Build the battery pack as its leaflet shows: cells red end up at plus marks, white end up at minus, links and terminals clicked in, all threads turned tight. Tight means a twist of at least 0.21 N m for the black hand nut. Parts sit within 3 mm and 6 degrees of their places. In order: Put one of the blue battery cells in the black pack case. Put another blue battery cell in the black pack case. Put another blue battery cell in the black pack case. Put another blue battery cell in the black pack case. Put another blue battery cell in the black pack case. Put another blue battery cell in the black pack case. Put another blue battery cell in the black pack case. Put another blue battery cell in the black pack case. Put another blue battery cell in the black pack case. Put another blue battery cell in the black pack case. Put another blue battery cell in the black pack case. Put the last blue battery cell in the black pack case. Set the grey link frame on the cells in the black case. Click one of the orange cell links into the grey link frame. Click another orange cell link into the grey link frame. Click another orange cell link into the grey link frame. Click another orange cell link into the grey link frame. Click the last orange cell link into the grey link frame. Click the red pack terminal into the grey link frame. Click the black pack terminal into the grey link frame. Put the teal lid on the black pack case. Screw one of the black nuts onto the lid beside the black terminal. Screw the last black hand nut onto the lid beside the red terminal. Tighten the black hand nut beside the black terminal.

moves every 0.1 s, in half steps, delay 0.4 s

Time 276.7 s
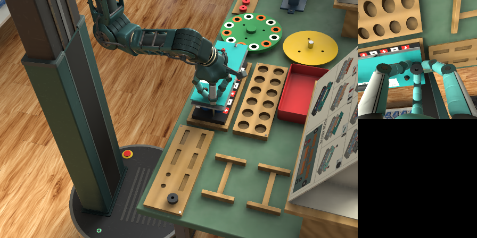C547 R505748500499600501409500459023t500478652i516509651m484509651e435703528

R501498498500424500500t500498500i502501500m498501500
R501500498500398500500t500497500i502501500m498501500
R502500501500390500500
R500500500500388500500
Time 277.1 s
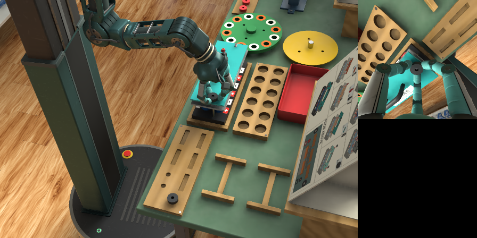C547 R505748500500600501401500516025t500478652i517510651m483510652e429703531

R500500500502392501500t500501500i500500501m501500500
R500500500502416501500t500504501i498499501m503498501
R500500500502450501500i497498501
R500500500502514501500t500504500i496498500m503498500
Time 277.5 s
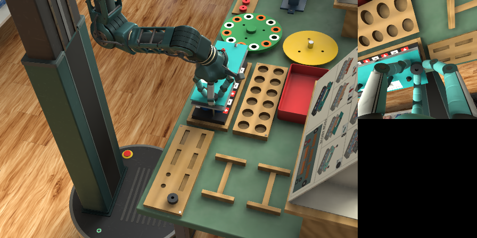C547 R505748500500600500413500451031t500474652i519511651m480511652e436703528

R500500500499576502500i497499499m503498499
R498500499499606502500t500508497i492495496m510494495
R498500501500612500500t500512494i486492492m516491491
R499500502500612500500t500516492i481489489m520489488
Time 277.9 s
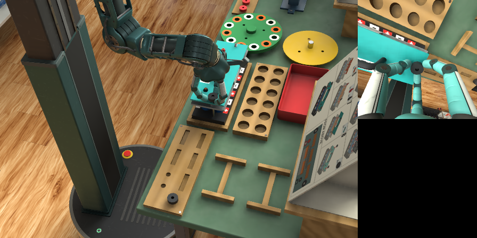C547 R505748500500600500457500410027t500477653i519511653m482511653e444703522

R500500500498608499500t500513494i485491492m516491491
R502498501499584498500t500505499i494497498m506497498
R502498501499550498500t500499501i501501501m499501501
R502498499498488499500t500498500i502501500m498501500
